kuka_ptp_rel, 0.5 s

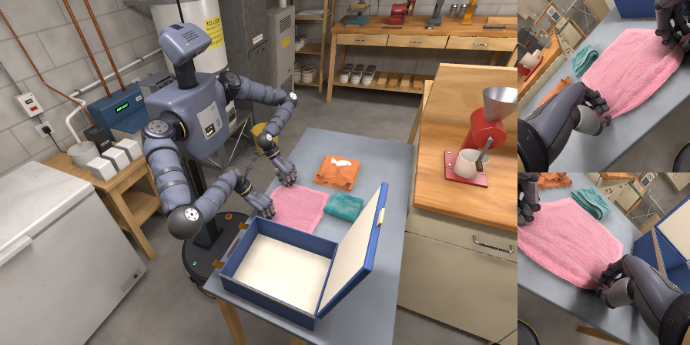R joints 67 41 -111 133 12 -85 104, 385 -107 15, 5 0 -100, 100 5 5, 8, tips 16 38 122, 21 60 124, 4 62 124, -13 59 122, -28 61 109. L joints 55 44 -97 132 11 -78 85, 390 94 15, 5 -1 -100, -98 22 -5, 7, tips 16 -39 122, 21 -60 124, 4 -62 124, -13 -59 122, -28 -61 109. Torso joints 692. Base. Camera 754 -740 854, -39 66 -64, 89 45 -9

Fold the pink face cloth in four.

R: PTP_REL {A1 0.06, A2 0.00, A3 0.12, A4 -0.25, A5 -0.12, A6 0.25, A7 -0.14}
R: GRIP(0.0)
R: SET_thumb({thumb_x 0.2, thumb_y 2.2, thumb_z -0.3})
R: SET_index({index_x 0.0, index_y -3.6, index_z -0.2})
R: SET_middle({middle_x 0.0, middle_y -1.1, middle_z 0.1})
R: SET_ring({ring_x 0.0, ring_y -2.3, ring_z 0.0})
R: SET_little({little_x -0.2, little_y -2.2, little_z 0.0})
L: PTP_REL {A1 0.02, A2 0.06, A3 0.09, A4 -0.29, A5 -0.12, A6 0.43, A7 -0.07}
L: GRIP(0.3)
L: SET_thumb({thumb_x 0.1, thumb_y -1.7, thumb_z -0.5})
L: SET_index({index_x 0.0, index_y 2.0, index_z -0.2})
L: SET_middle({middle_x 0.0, middle_y 1.0, middle_z -0.3})
L: SET_ring({ring_x 0.0, ring_y 1.1, ring_z 0.0})
L: SET_little({little_x -0.1, little_y 2.6, little_z 0.0})
